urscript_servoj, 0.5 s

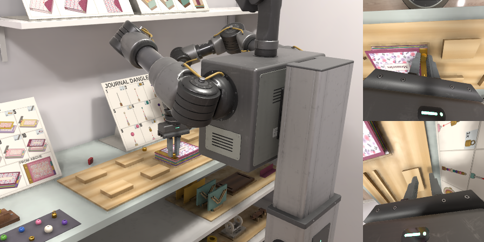R joints 104 19 -124 77 -63 19 -124, 611 -227 903, 0 0 -100, 100 4 0, 29. L joints 109 -9 -124 104 -50 9 8, 425 -16 877, 0 0 -100, 22 98 0, 17. Torso joints 718. Base. Camera -556 945 1466, 66 -68 -32, -71 -70 1
servoj([1.8099, 0.3314, -2.1718, 1.3512, -1.1065, 0.3350, -2.1576]) # right
rq_move(188) # right
servoj([1.8938, -0.1604, -2.1686, 1.8169, -0.8712, 0.1657, 0.1456]) # left
rq_move(216) # left
set_torso([0.718])
set_base([0.000, 0.000, 0.0000])

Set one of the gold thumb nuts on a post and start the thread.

servoj([1.8109, 0.3313, -2.1718, 1.3504, -1.1074, 0.3367, -2.1585]) # right
servoj([1.9057, -0.1702, -2.1853, 1.8176, -0.8496, 0.1715, -0.9564]) # left
rq_move(226) # left
set_torso([0.717])
set_base([0.000, 0.000, 0.0002])
